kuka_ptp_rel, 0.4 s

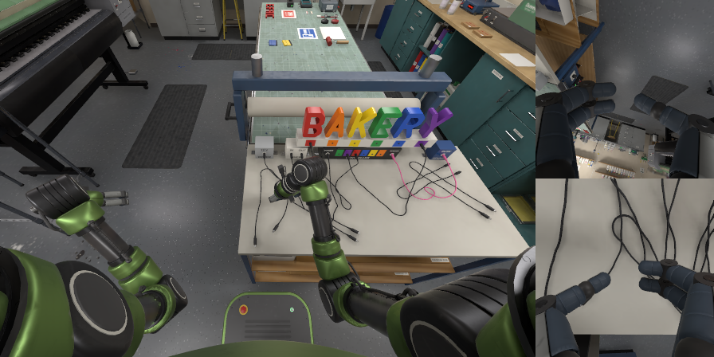R joints -16 6 121 29 -111 96, 495 -80 102, 32 -14 -94, 29 -93 23, 32, tips 0 -25 130, 12 24 131, -12 24 131. L joints 43 7 134 -11 -104 -120, 425 489 188, 48 -12 -87, -10 98 -19, 21, tips 0 20 130, 12 -18 131, -12 -18 131. Torso joints 599. Base. Head 0 55. Camera 105 1 774, 57 0 -82, 0 -100 0

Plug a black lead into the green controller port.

R: PTP_REL {A1 -2.56, A2 -6.19, A3 2.44, A4 -2.16, A5 13.88, A6 26.98}
R: GRIP(31.9)
L: GRIP(20.5)
